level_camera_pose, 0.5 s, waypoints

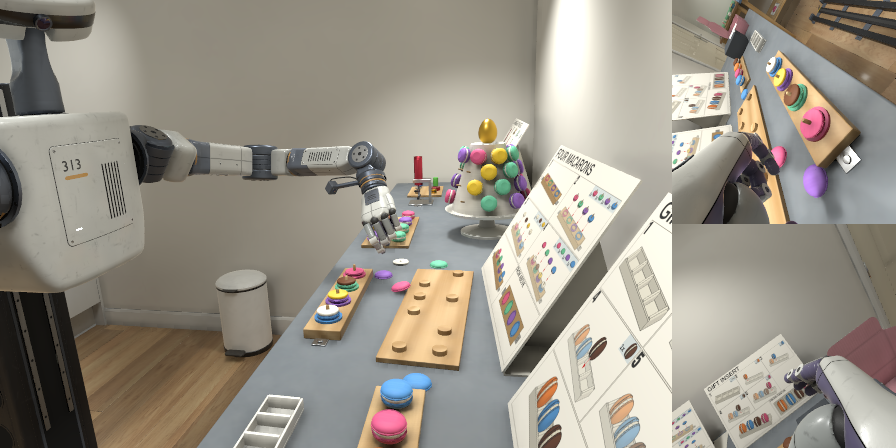R -306 30 313, 78 31 55, 59 -7 -80, 96, tips 15 -12 123, 21 106 124, 4 106 125, -13 107 122, -28 104 102. L 91 323 1028, 34 94 -9, 25 1 97, 31, tips 16 -15 108, 16 -79 108, 7 -44 74, -10 -40 66, -21 -40 60. Base. Camera 377, -2 24 97, 100 7 0
R424508328578531555559493420096t500500500i500500500m500500500r500500500l500500500 L523581507534594491525501597031t500500500i500500500m500500500r500500500l500500500 B500500500

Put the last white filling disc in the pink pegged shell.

L533587522537593499505500600031r500501500
